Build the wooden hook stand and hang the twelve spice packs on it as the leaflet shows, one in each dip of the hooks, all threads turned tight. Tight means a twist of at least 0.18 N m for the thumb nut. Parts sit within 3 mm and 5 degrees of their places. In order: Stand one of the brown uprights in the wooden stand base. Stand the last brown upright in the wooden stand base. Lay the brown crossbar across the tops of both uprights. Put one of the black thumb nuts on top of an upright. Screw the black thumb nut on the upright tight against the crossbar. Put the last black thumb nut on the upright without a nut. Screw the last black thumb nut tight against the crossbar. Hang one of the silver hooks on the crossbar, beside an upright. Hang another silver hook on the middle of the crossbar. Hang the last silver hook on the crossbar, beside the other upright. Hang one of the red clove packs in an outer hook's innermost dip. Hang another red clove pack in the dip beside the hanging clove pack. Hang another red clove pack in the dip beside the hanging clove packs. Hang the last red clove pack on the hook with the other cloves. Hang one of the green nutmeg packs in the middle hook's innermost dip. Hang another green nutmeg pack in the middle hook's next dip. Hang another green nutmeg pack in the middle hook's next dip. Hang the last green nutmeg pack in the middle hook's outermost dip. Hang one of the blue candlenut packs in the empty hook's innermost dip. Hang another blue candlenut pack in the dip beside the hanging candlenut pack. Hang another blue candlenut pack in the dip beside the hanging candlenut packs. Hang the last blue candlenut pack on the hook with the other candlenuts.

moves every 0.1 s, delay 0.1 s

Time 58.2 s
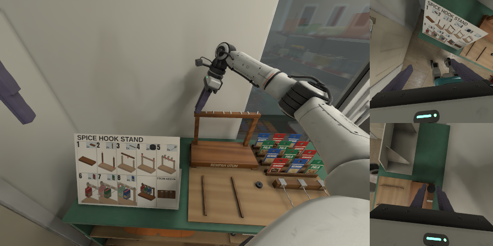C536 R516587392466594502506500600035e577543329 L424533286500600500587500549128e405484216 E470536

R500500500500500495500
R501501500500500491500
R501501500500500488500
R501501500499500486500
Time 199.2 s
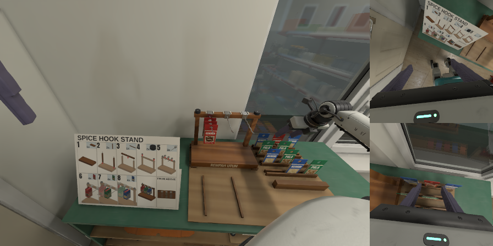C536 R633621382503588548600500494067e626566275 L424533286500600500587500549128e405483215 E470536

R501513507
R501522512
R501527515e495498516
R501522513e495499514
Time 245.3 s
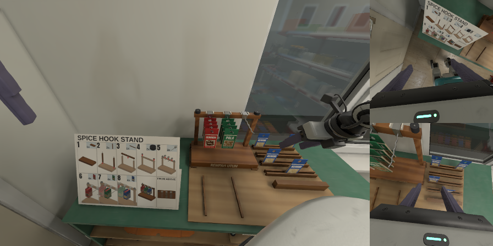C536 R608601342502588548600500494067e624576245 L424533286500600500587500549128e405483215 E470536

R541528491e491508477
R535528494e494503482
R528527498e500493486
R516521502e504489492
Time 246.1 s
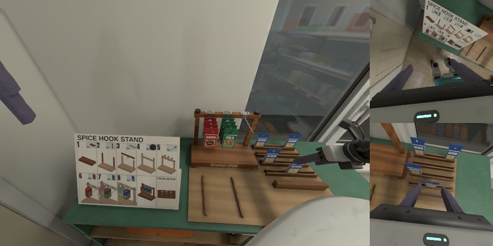C536 R630620339503588548600500494067e622576233 L424533286500600500587500549128e405483215 E470536

hold
hold
R500506503e503493499
R501514506e506487501
R502522511e508485505
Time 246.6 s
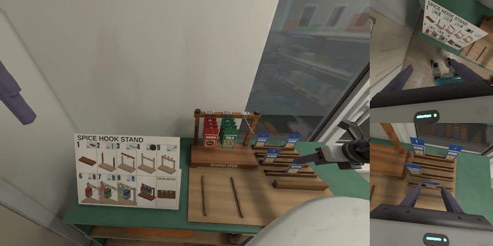C536 R630621340503588548600500494067e622575233 L424533286500600500587500549128e405483216 E470536

R502527515e510483511
R501523513501499499500e509483511
R500515508e506487508
R500507504500500500500e503493504
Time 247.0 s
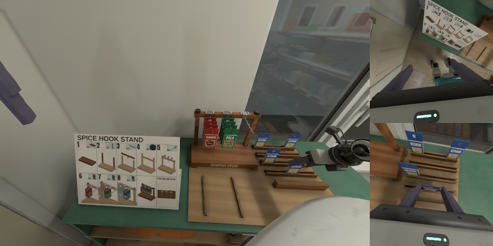C536 R630631345503587548600500495067e626567237 L424533286500600500587500549128e405483215 E470536

Re502495502
hold
R500500500500500500487
hold
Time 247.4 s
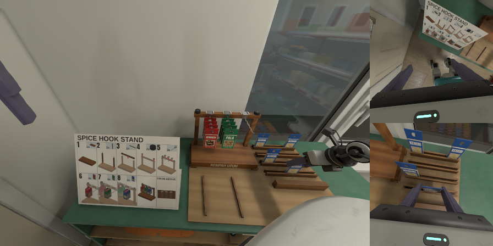C536 R631633346503587548600500495067e627565239 L424533286500600500587500549128e405483215 E470536

R500501500e502493500
hold
hold
hold
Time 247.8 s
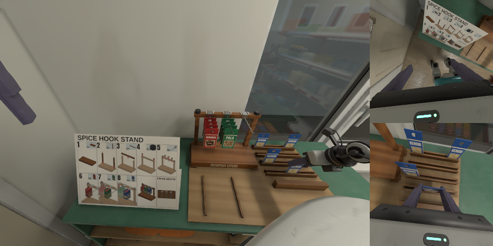C536 R631633346503587549600500494058e628563239 L424533286500600500587500549128e405483216 E470536

R500495500
R500487500
R500473500
R499463500e501493497
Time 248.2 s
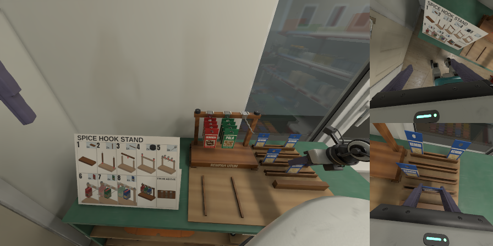C536 R631632346503587548600500494058e628562239 L424533286500600500587500549128e405483215 E470536

R495458501e501494499
R488460501
R474470502
R461481502
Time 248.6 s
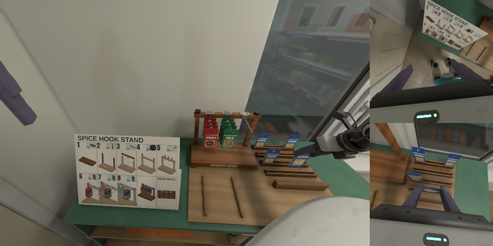C536 R629616346503587549600500495058e629559238 L424534286500600500587500549128e405483215 E470536

R453487502e503497511
R450489502e503499516
R449490503e504498521
R448490503e504496527
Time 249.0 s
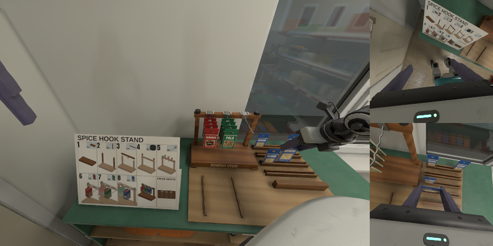C536 R609607347504587548600499494058e630556244 L424534286500600500587500549128e405483216 E470536

R448490502e502495534
R449490502
R453491502
R459492502
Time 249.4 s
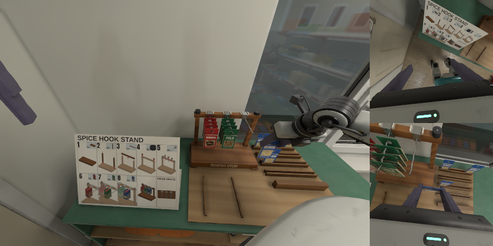C536 R586602348504587549600499494058e631554258 L424534286500600500587500549128e405483215 E470536

R470495502
R482497501
R492499500
hold
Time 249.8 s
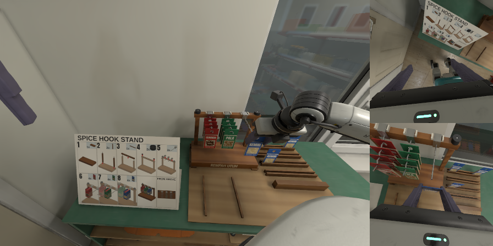C536 R573600349504587548600499494058e630550271 L424534286500600500587500549128e405483215 E470536

R500500500
hold
hold
R501500505
R501500511
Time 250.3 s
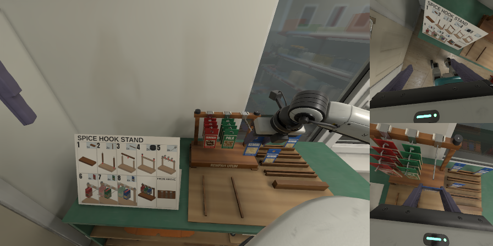C536 R572600349503587548600499495058e630550272 L424534286500600500587500549128e405483215 E470536

R501502518
R501503524
R501502529
R502501532
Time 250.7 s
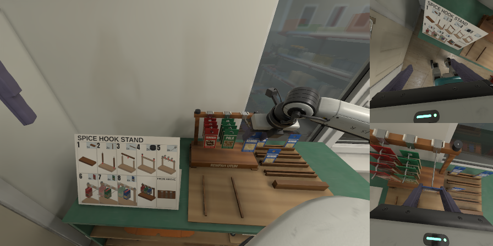C536 R572600357503588548600500495058e628549277 L424534286500600500587500549128e405483215 E470536

R502500536
R502499539
R501499534
R501500526
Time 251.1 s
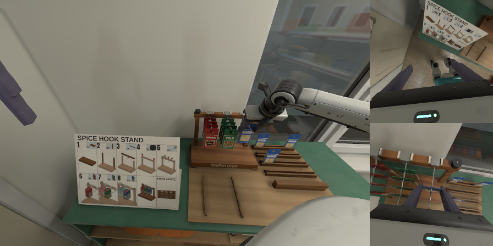C536 R573601372503588548600500494058e625546287 L424534286500600500587500549128e405483215 E470536

R501502516
R501503509501500500510
R500502504501500500509
hold
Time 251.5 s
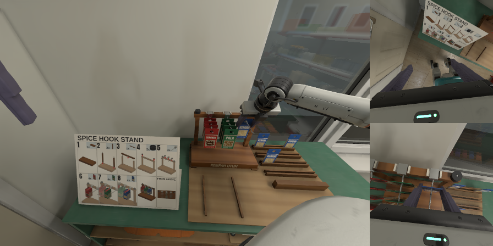C536 R574601380503588548600500495058e622545292 L424534286500600500587500549128e405483215 E470536

R500500500
hold
hold
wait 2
R500494498
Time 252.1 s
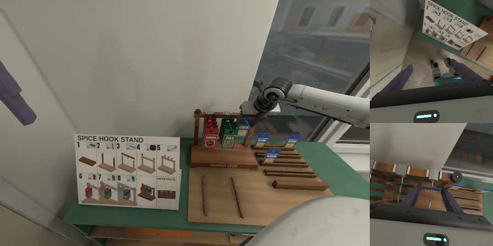C536 R574602381503587549600500495067e622545292 L424534286500600500587500549128e405483215 E470536

R500486494
R499473489
R500464485
R505466482e504504491
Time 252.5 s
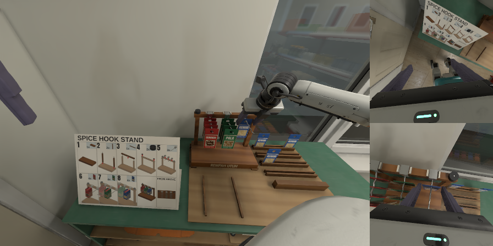C536 R574597379503587549600500494067e623545291 L424534286500600500587500549128e405483215 E470536

R513474479e505510486
R524486473e511514474
R535497468
R541509468
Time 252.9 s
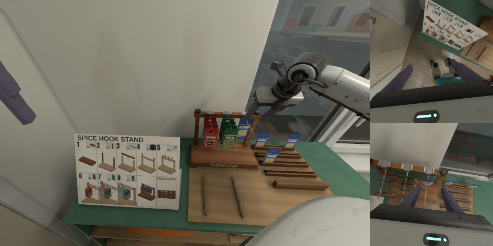C536 R578583370503587549600500495067e626549283 L424533286500600500587500549128e405483215 E470536

R540518471
R535530479499501500500e506517454
R530540486e502515461
R527546491e500511466
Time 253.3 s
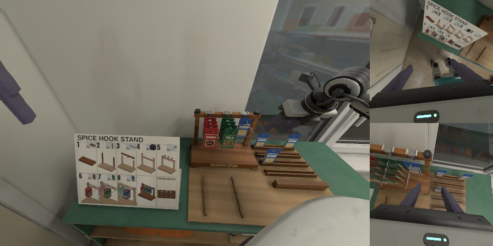C536 R596591356503587549600500494067e630556262 L424533286500600500587500549128e405483216 E470536

R525548494500500500500e498510473
R521545498
R516540501
R509529503
